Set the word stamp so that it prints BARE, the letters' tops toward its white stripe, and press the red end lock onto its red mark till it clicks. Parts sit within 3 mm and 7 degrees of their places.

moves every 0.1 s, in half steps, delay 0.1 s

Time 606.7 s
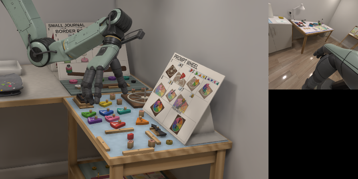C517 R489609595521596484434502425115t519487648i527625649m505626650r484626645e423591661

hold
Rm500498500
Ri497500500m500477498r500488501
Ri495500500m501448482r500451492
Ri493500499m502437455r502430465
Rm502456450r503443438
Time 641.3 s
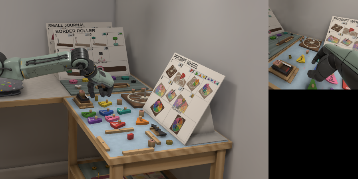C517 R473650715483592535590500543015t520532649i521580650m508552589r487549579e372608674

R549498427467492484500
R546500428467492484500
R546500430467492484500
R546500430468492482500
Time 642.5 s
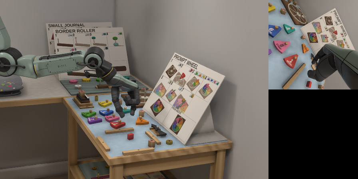C517 R506651664522592469580501559015t520532649i521580650m508552589r487549579e387603669

R549508418475492480500
R549512418477492481500
R547518424480494482500
R543524431484496485500
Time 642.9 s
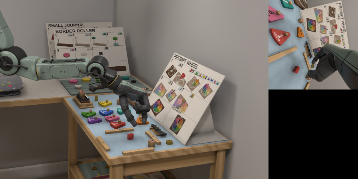C517 R518653646536582456577500564015t520532649i521580650m508552589r487549579e392601665

R532526447487496488500
R519524470
R508518486497500497500
hold
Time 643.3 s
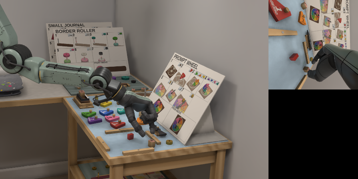C517 R523658637541577451576500565015t520532649i521580650m508552589r487549579e396598662

hold
hold
hold
hold
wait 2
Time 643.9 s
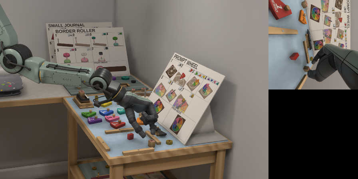C517 R523658637541577451576500565015t520532649i521580650m508552589r487549579e396599662

R501500502
hold
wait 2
R504506495
R510512488
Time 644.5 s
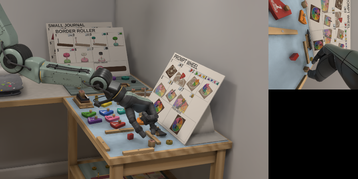C517 R524658637541577451576500565015t520532649i521580650m508552589r487549579e397598662

R513516485
R513518485501500498500
R510518486
R505514489t500501500i500498500
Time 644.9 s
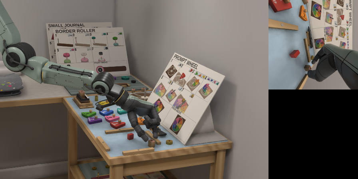C517 R526662634542577451576500565015t520532649i521580650m508552589r487549579e401596660

R504508493t500504500i500495500
R503506497i500495500
Rt499504500i500495500
Rt500504500i501495500
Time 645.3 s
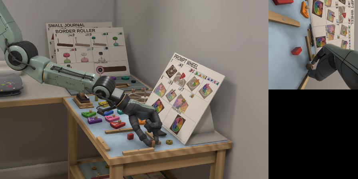C517 R527664633542577451576500565009t520536649i521575650m508552589r487549579e402595659

Rt500504500i501495500
Rt500504500i501495500
Rt500499500i500499500
Rt501506498i501492497m500500499r500500499
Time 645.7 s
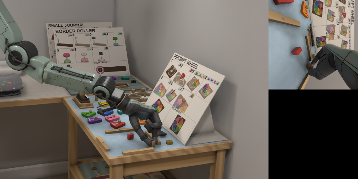C517 R527664633542576451576500565004t520539649i522571651m508552589r487549579e402595659

R500498500t501514496i502486495m500500496r500500496
R498480501500502500500t502519494i503483493
R494462505500506500500m500500496r500500496
R480460513500516500500t502519494i503483494m500500496r500500497
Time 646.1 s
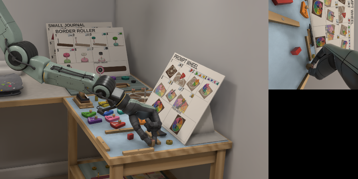C517 R527661633542577451577499564002t519540648i522569650m508553586r487549576e400596660

R463464520500524500500m500500496r500500497
R450474527500530500500m500500496r500501497
R448484528498534499500
R448492528498536499500i502482493m500500496r500501497
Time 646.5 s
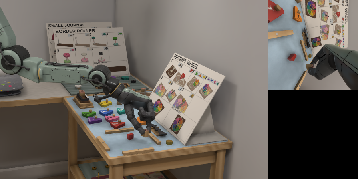C517 R518654637532577444587499549001t519540648i523569650m508553581r487549572e389602667

R448496527500538500500
R448500527499538502500t503518494m500501497r500501497
R448504528498538501500
R446508528498538501500
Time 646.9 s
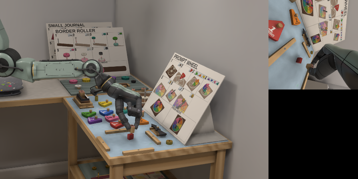C517 R506654643515577438597499523002t519540648i522569650m508553577r487551568e382605672

R442514529500538500500
R447522526500534500500
R463532518498526501500
R480536511498516501500
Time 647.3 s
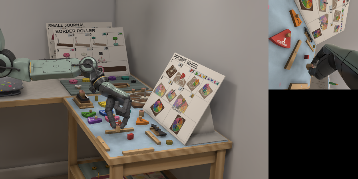C517 R493657648499577436600499497002t519540648i522569650m508554577r487551568e378607676

R492532506499506502500
R498524501
R500514500
R500506500
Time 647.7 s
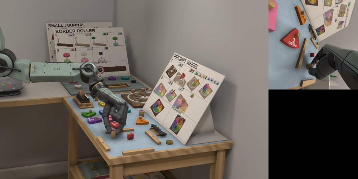C517 R491663649495576436600499492002t519540648i522569650m508554577r487551568e379606676

Rt505518494m500500499r500501500
hold
hold
R500500500t501510497i501490497
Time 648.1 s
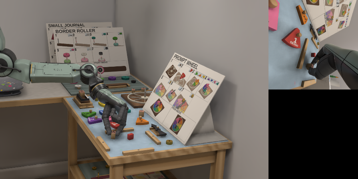C517 R491664649495576436600500492002t520540648i522569650m508554576r487552568e379606676

Rt499501500i500499500
Rt499500500i500501500m500500501
Rt499499500
Ri500500499
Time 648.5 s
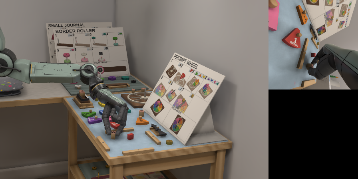C517 R491664649495576436600499492005t519539649i522571650m508554576r487552568e379606676

Rt500499500i500501500
Rt500496500i499504500
Rt501494500i499508500m500501504r500498505
Rt500496500i499506500m500498508r500497508
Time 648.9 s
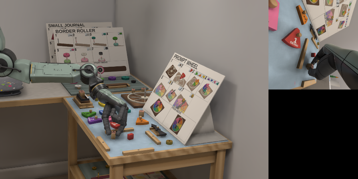C517 R491664649495576436600499492009t519536649i521574650m508554577r487552568e379606676

Rt500499500m500499505r500497508
Rm500498505r500499506
Rm500499504r500500504
Rm500499504
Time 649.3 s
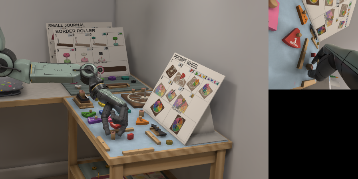C517 R491664649495576436600500492013t519533649i521579650m508552585r487548578e379606676

Rm500500503
Rm500501502r500500501
R500492500t500497500i499503500m500501502
R500474500t500496500i499504500
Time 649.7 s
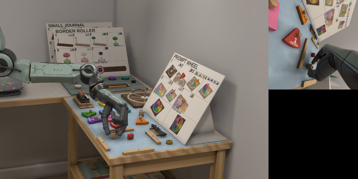C517 R491663649495576436600499492014t519533649i520580650m508552589r487548580e379606676

R498468501500492500500
R496480501500478500500
R492492500500468500500
R490494499500464500500
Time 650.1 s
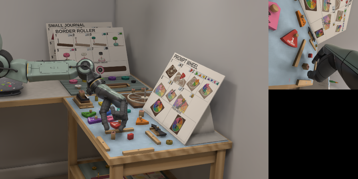C517 R491658649505576436600500507019t519530649i520583650m508552589r487548580e373608675

R490496499500462500500
R490500499500462500500
R490500499500464500500
R490500497500464500500
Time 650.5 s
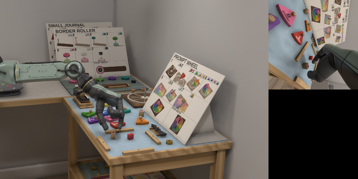C517 R490658650522576439594500535019t519530649i520583650m508552589r487548580e364610673

R490500497500462500500
R490500497500462500500
R490500497500464500500
R492500498500464500500
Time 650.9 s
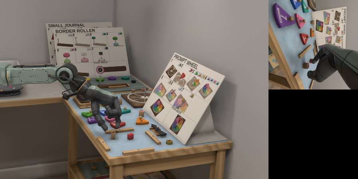C517 R488658649539576448580500560019t519530649i520583650m508552589r487548580e359610672

R493500496500464500500
R493502496500464500500
R493502496500462500500
R493500496500462500500
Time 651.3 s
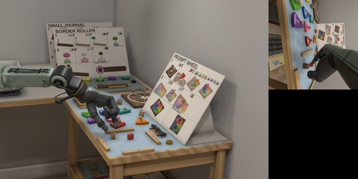C517 R487658649552576460561500580019t519530649i520583650m508552589r487548580e359610670

R493500496500462500500
R493500496500464500500
R493500496500464500500
R493502496499464502500
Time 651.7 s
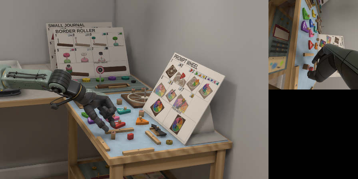C517 R486658649562575476536500593019t519530649i520583650m508552589r487548580e364609667

R493502496499464502500
R495502496499466502500
R495502496501474502500
R497502497501482502500
